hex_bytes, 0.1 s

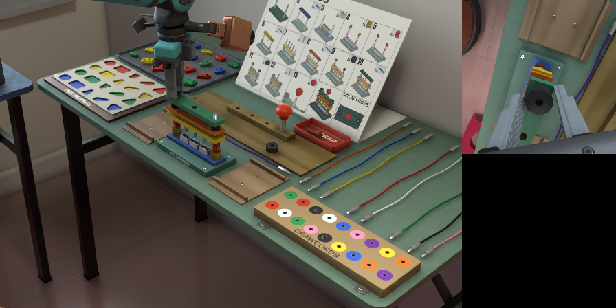R -118 676 1376, 0 100 -1, 27 1 96, 36. Base. Camera 811, 0 52 85, 100 -1 0

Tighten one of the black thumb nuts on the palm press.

8068008028017FD57BAD2800800800
